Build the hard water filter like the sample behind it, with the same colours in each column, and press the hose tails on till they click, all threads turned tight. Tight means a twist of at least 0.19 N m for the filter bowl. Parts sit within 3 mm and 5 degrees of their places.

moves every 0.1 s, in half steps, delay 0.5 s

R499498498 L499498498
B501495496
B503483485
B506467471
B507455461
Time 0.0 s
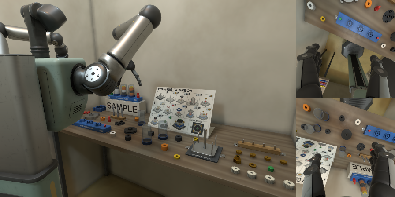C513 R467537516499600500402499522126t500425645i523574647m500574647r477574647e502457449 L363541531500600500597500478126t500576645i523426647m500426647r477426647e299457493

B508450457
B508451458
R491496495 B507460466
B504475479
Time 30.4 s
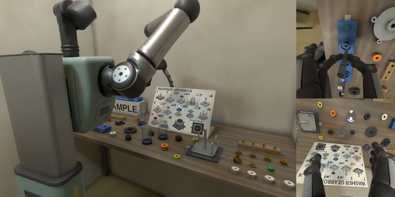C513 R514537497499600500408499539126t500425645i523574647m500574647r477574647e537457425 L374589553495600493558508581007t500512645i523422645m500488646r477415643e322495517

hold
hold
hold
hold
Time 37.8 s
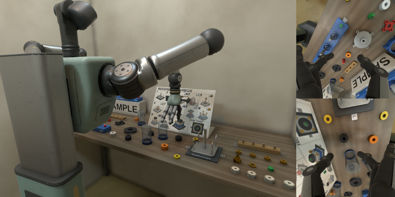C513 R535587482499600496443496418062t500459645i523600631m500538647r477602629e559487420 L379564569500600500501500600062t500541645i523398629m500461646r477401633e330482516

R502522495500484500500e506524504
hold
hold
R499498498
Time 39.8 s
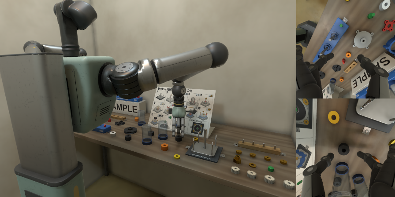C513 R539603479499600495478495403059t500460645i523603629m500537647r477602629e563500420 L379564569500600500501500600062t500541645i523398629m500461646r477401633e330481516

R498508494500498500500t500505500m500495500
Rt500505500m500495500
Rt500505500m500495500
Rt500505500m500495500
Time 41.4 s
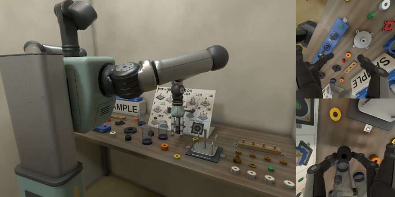C513 R538599480499600496478496403031t500471645i523597633m500520646r477598633e564502419 L379564569500600500501500600062t500541645i523398629m500461646r477401633e330482516

R408490545500508500500t500508498i500495503m500488496r500493504e459478578
R406496546501508502500t500507498i500495503m500490496r500493504e457486579
R406498546501508502500t500505499i500496502m500492497r500494503
R409496542503506501500t500507498m500489496
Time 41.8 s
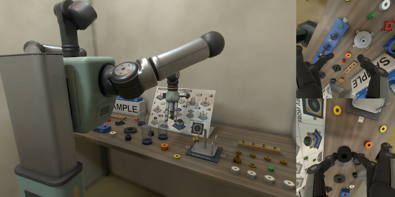C513 R529580484499600496473495404031t500472645i523590639m500520646r477590639e558488423 L379564569500600500501500600062t500541645i523398629m500461646r477401633e330482516

R407496543502506499500t500505499i500498501m500492498
R411496542500508500500i500498501r500500499
R428498535501506502500e450498556
R449498524501504502500r500502499
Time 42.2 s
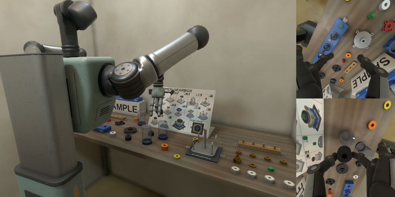C513 R510576494499600495467495406031t500472645i523585642m500521646r477582643e549481439 L379564569500600500501500600062t500541645i523398629m500461646r477401633e330482516

R474498511
hold
R503498497
hold
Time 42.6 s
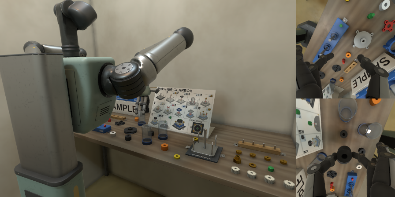C513 R490576504499600495462495408032t500472645i523582643m500521646r477578645e537480455 L378564569500600500501500600062t500541645i523398629m500461646r477401633e330482516

hold
hold
B499504503
B497515513
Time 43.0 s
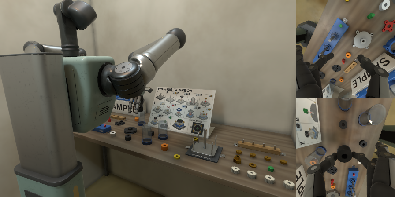C513 R482576508498600495460495408032t500472645i523581644m500521646r477580644e532480460 L378564569500600500501500600062t500541645i523398629m500461646r477401633e330481516

B493529526
B490541537
R483496501 B488548542
B488548542
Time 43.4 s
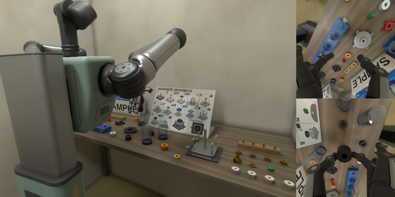C513 R482576508498600495461495408032t500472645i523581644m500521646r477580644e532479460 L378564569500600500501500600062t500541645i523398629m500461646r477401633e330481516

B490540535
B494528526
B497512512
hold
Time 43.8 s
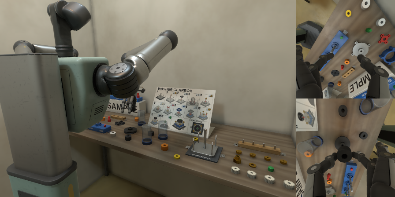C513 R466576514498600495467495406032t500472645i523581644m500521646r477580644e517479470 L358564567499600500494500600062t500541645i523398629m500461646r477401633e311482511

hold
hold
hold
hold
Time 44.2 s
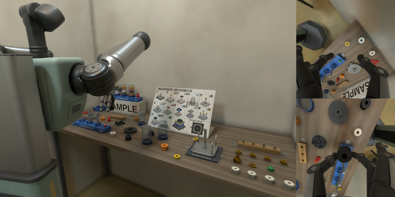C513 R433575521500600495478495403032t500472645i523581644m500521646r477580644e492480483 L320564563501600500483500599062t500541645i523398629m500461646r477401633e283481502

hold
hold
hold
hold
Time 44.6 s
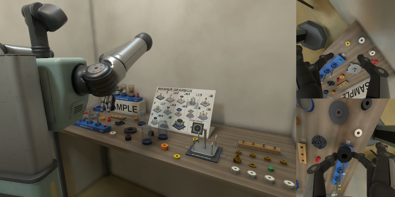C513 R436576521498600495478495403032t500472645i523581644m500521646r477580644e492480483 L322563562499600500483500599062t500541645i523398629m500461646r477401633e283481501

hold
hold
hold
hold
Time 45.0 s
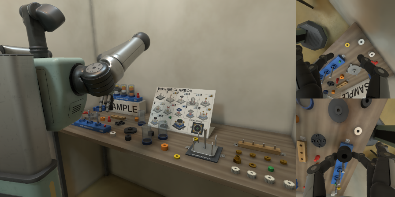C513 R433576521499600495478495403032t500472645i523581644m500521646r477580644e491480483 L320564562500600500483500598062t500541645i523398629m500461646r477401633e282481501

hold
R481498506 L499488487500492500500
R456496519 L495478474500482500500e491488484
R432494529 L491468463500474500500e488478472
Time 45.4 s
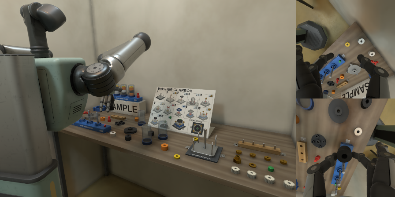C513 R434576521499600495478495403032t500472645i523581644m500521646r477580644e491480483 L320564562500600500483500598062t500541645i523398629m500461646r477401633e282481501

R417492535 L490462456500468500500e484480468
R414492538 L490462454500468500500e483480466
R414494538 L492462456500468500500e487476464
R414496538 L495468463500474500500e495476472
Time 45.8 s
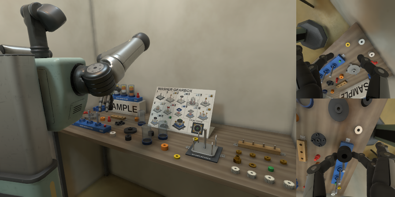C513 R431576522499600495478495403032t500472645i523581644m500521646r477580644e490480484 L320563561500600500478500598062t500541645i523398629m500461646r477401633e281481500

R412496539503500501500 L497476471500482500500e498482479
R414498538 L497488484498490501500
R420506536
R439516526
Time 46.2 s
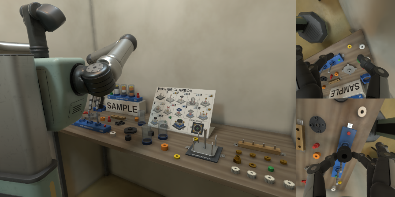C513 R413574531499600495478495403032t500472645i523581644m500521646r477580644e473480492 L317555552500600500457500590062t500541645i523398629m500461646r477401633e277477492

R465522515
R487512505
R499502498
L503496497
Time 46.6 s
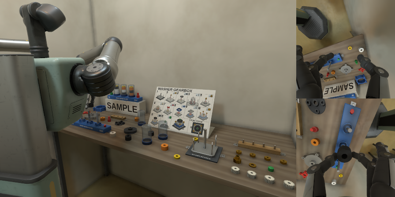C513 R393574539499600495478495403032t500472645i523581644m500521646r477580644e452482496 L317551547500600500446500584062t500541645i523398629m500461646r477401633e275474487

hold
hold
hold
hold
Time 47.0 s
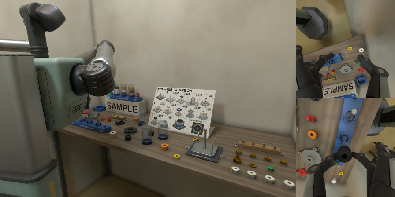C513 R386578543499600495478495403032t500472645i523581644m500521646r477580644e441486498 L317552547500600500446500584062t500541645i523398629m500461646r477401633e276473487

hold
hold
hold
hold
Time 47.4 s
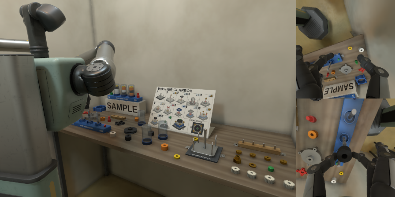C513 R386578543499600495478495403032t500472645i523581644m500521646r477580644e442486498 L317551547500600500446500584062t500541645i523398629m500461646r477401633e276473487

R503500497
R507502495
R508502494
R510502494
R510502494
R511502495
R509502496
R510502494
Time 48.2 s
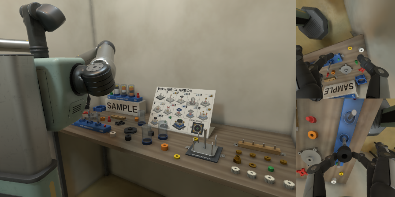C513 R387578543499600495478495403032t500472645i523581644m500521646r477580644e442487498 L317551547500600500446500584062t500541645i523398629m500461646r477401633e276473487

R508502494
R507504495
R503506497
R501506497
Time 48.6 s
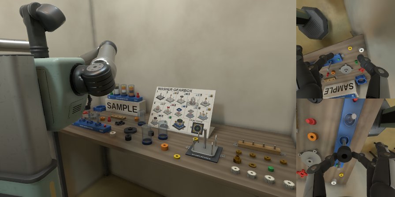C513 R389579542499600495478495403032t500472645i523581644m500521646r477580644e444487498 L317551547500600500446500584062t500541645i523398629m500461646r477401633e276473487

R499506498
R499506498
R501506497
R503506497
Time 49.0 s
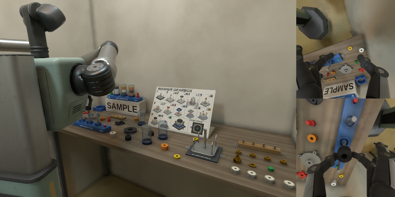C513 R390580541499600495478495403032t500472645i523581644m500521646r477580644e446487498 L317551547500600500446500584062t500541645i523398629m500461646r477401633e276473487

R503504497
hold
hold
R503520497
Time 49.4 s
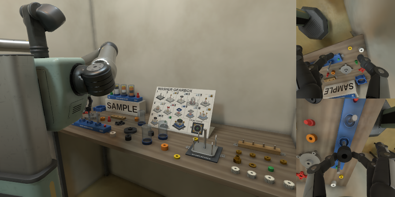C513 R389582542499600495478495403032t500472645i523581644m500521646r477580644e446488499 L317551547500600500446500584062t500541645i523398629m500461646r477401633e276473487

R503544497
R503562497
R501570497
R500562496
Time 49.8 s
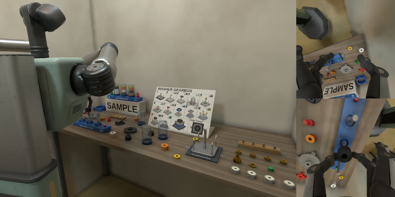C513 R390583542499600495478495403032t500472645i523581644m500521646r477580644e446489499 L317551547500600500446500584062t500541645i523398629m500461646r477401633e276473487

R500544496
R501520497
R503506497
hold
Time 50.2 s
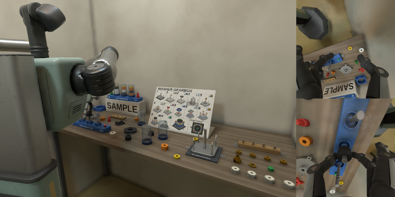C513 R390594542499600495478495403032t500472645i523581644m500521646r477580644e446494501 L317551547500600500446500584062t500541645i523398629m500461646r477401633e276473487

hold
R501498497
Rt500504499m500494498
R501498497500498500500t500501500m500498500
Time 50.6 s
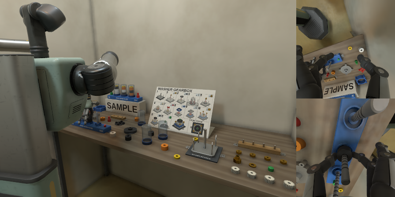C513 R390602542499600495478495403032t500472645i523581644m500521646r477580644e445501502 L317551547500600500446500584062t500541645i523398629m500461646r477401633e276473487

Rt500499500m500501500
R501498497500498500500
Rt500499500m500501500
Rt500499500
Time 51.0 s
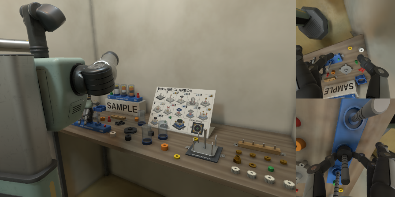C513 R390602542499600495478495403032t500472645i523581644m500521646r477580644e445501502 L317551547500600500446500584062t500541645i523398629m500461646r477401633e276473487

Rt500497500m500503500
Rt500493500i500507496m500508500r500507496
Rt500490500i500513492m500512500r500513493
Rt500492500i500513491r500514492
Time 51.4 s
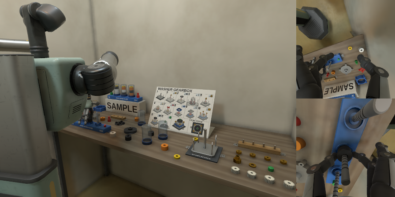C513 R390602542499600495479495402035t500471645i523581644m500523647r477580644e445501502 L317551547500600500446500584062t500541645i523398629m500461646r477401633e276473487

Rt500496500i500512491r500512492
R503494497t500501500i500510492m500502500r500510492 L502500499
R503476497t500498500m500504500r500508494e496482495 L502508506503492501500
R502454499i500505496m500504500 L502518514504482500500
